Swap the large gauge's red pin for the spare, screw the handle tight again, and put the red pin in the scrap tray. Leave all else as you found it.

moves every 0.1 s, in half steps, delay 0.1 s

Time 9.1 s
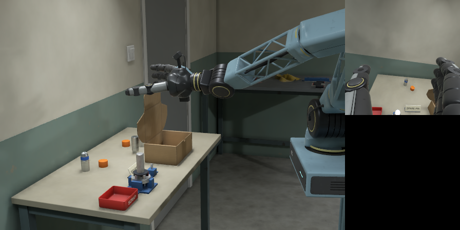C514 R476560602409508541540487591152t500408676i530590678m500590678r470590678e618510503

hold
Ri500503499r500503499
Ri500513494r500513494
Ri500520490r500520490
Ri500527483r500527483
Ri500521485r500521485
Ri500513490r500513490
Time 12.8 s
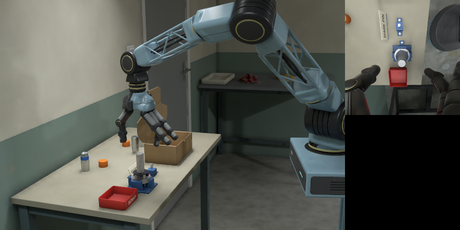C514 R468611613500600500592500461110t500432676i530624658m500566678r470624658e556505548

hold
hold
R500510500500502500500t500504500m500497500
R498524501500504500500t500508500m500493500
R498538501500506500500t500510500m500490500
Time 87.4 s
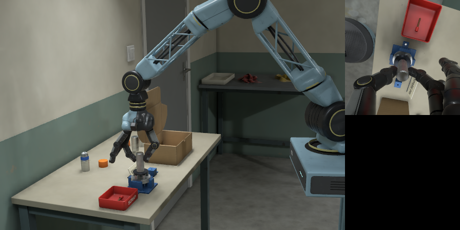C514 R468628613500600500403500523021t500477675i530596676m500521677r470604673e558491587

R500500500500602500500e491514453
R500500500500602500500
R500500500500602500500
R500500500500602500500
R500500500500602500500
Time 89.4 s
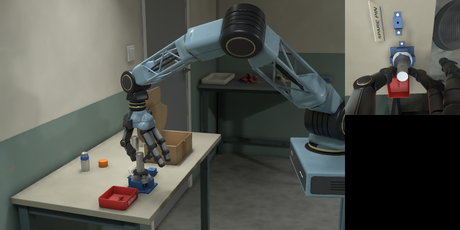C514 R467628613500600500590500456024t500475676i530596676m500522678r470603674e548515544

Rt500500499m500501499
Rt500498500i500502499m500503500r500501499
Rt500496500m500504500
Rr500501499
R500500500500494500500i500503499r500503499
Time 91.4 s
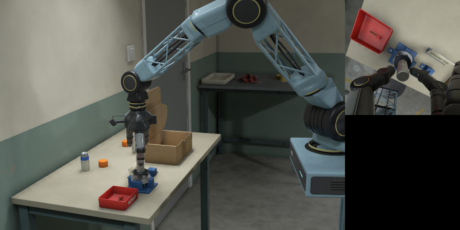C514 R468628613500600500476500597034t500470676i530623659m500528678r470625657e555496571

R500498500500398500500
R500498500499398498500e507488540
R500498500499398498500
R501500502500398500500
R501500502498400501500
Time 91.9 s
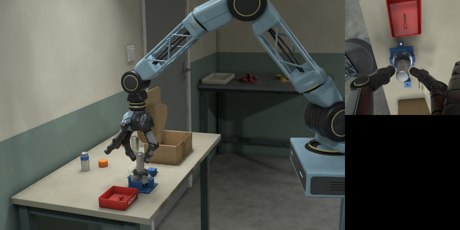C514 R467628613500600500408500540034t500470676i530623659m500528678r470625657e557493582

R500500500500400500500
R498500501500398500500
R502500499500400500500e504494532
R503498501500402500500
R500500500500402500500
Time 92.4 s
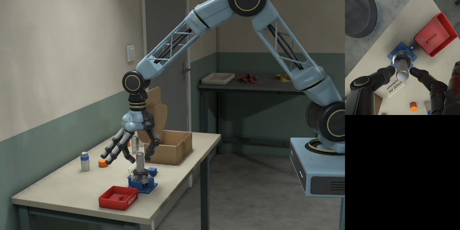C514 R468628613500600500411500454034t500470676i530623659m500528678r470625657e559490592

R500500500500402500500
R501498502499404498500
R500498500500404500500
R498500501500404500500
R501500502500402500500
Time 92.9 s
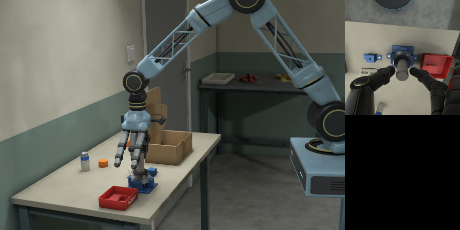C514 R467627613500600500478500402034t500470676i530623659m500528678r470625657e560490602

R501500502500402500500e504502530
R500500500500402500500
R500500500500404500500
R500498500500404500500
R501498502500404500500
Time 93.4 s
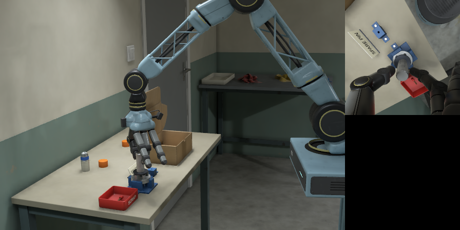C514 R467627613500600500560500420034t500470676i530623659m500528678r470625657e561490610

R500500500500404500500t500501500i500502498m500499500
R500500500500422500500t500504500m500496500
R500500500500444500500t500508500m500492500
R501500497500470500500t500504500m500495500
R499502498500488500500t500504500m500499500
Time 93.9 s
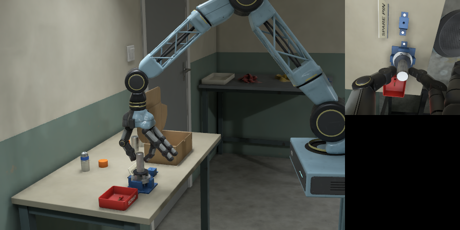C514 R467627613500600500597500475025t500475676i530622659m500523678r470625657e562491619

Rt500507498i500501499m500488496r500498502
R500500500t500517493i500498502m500473488r500495505
R500500500500506500500t500525489i500494505m500461480r500493506
R500500500498536501500i500492506r500492507e498496482
R500498500498574501500t500525489i500492506m500462481r500492506
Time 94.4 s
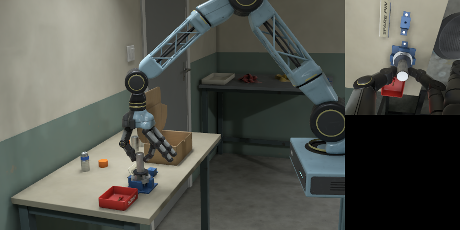C514 R467627613500600500597500475021t500477675i530617664m500521677r470619662e561491619

R500498500500596500500i500495504r500492506
R500498500500600500500i500498501r500494504
R500498500500598500500
R500498500500598500500i500499501
R500498500500598500500i500495503r500502498
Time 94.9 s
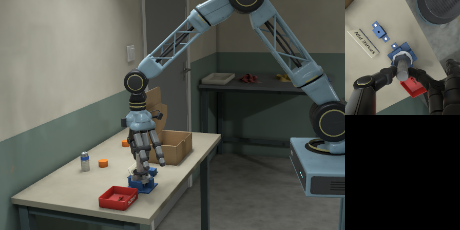C514 R467628613500600500547500411021t500477675i530608670m500521677r470605672e561490611

R500498500500598500500
R500500500500598500500i500498501
R500500500500598500500i500498501e494500458
R500498500500598500500
R500500500500598500500
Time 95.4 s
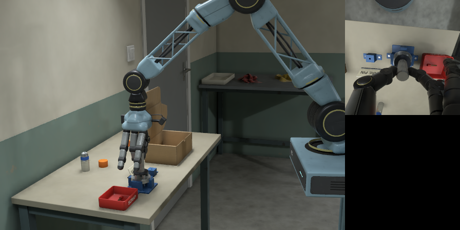C514 R467628613500600500462499407021t500477675i530604673m500521677r470602674e560490602

R500500500500596500500i500497501
R500500500500598500500
R500500500500600500500i500497501
R500500500500602500500i500496502
R500500500500602500500
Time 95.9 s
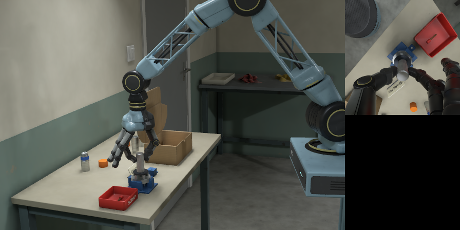C514 R467628613500600500405499470021t500477675i530599674m500521677r470602674e559490593

R500500500500602500500i500496502e491510454
R500500500500602500500
R500500500500602500500
R500500500500602500500
R500500500500602500500
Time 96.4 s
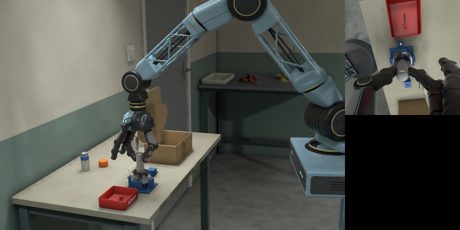C514 R468628613500600500417500556021t500477675i530595676m500521677r470602674e557492582

R500500500500602500500
R500500500500602500500
R500500500500602500500e490520451
R500500500500600500500
R500500500500600500500
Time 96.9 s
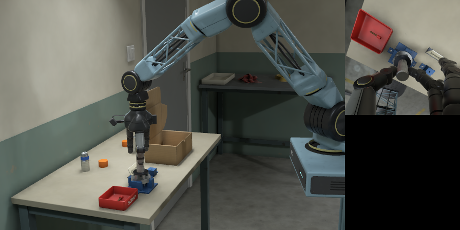C514 R468628613500600500493500600021t500477675i530595676m500521677r470602674e555496571

R500500500500602500500
R500500500500602500500
R500500500500602500500e488530449
R500500500500602500500
R500500500500602500500
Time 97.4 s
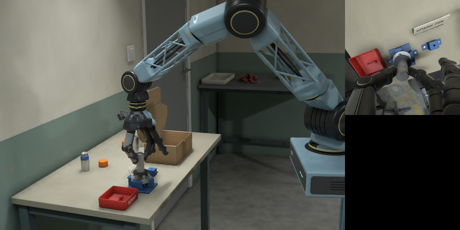C514 R467628613500600500574500567021t500477675i530595676m500521677r470602674e553502560

R500500500500600500500
R500500500500598500500e487536454
R500500500500596500500
R502500499500594500500t500519492m500471487r500505497
R502500499500576500500t500506498m500489497r500502499
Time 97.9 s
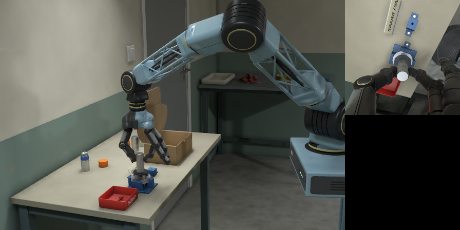C514 R467628613500600500599500486021t500477675i530595676m500521677r470602674e549511548

R500500500500556500500t500499500m500500501r500501500
R500500500500530500500m500501500r500499500
hold
Rt500500499m500500499r500497502
Rt500497500i500505497m500503500r500501500
